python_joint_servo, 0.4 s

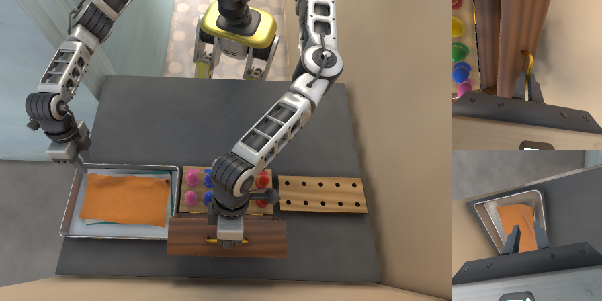R joints 69 20 -50 49 -126 80 -91, 660 -216 889, 31 10 -95, -89 -31 -32, 28. L joints 91 18 -89 39 -110 70 -47, 709 240 978, 45 16 -88, 83 28 48, 7. Torso joints 393. Base. Camera 730 227 1561, -35 -11 -93, -35 94 2
right.servo_j([1.197, 0.358, -0.878, 0.853, -2.203, 1.390, -1.587])
right.gripper.move(0.028)
left.servo_j([1.588, 0.308, -1.551, 0.684, -1.922, 1.226, -0.813])
left.gripper.move(0.007)
torso.move(0.393)
base.move(0.000, 0.000, 0.000)

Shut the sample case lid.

right.servo_j([1.197, 0.359, -0.878, 0.855, -2.203, 1.391, -1.585])
left.servo_j([1.597, 0.355, -1.557, 0.788, -1.935, 1.244, -0.755])
left.gripper.move(0.005)
